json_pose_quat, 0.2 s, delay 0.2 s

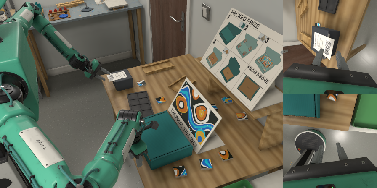R 432 -321 190, 1 0 -100, 29 -96 1, 40. L 476 436 96, 71 -1 -71, -71 0 -71, 40. Base. Camera 296 -968 1020, 21 76 -62, 94 -33 -7
{"right": {"position": [0.432, -0.321, 0.190], "rotation": [0.003, 0.990, 0.144, 0.006], "gripper": 0.040}, "left": {"position": [0.476, 0.436, 0.096], "rotation": [0.269, -0.652, 0.655, -0.272], "gripper": 0.040}, "base": [0.000, 0.000, 0.000]}

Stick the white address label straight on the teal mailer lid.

{"right": {"position": [0.432, -0.320, 0.190]}, "left": {"position": [0.500, 0.437, 0.088], "rotation": [0.269, -0.652, 0.655, -0.271]}}
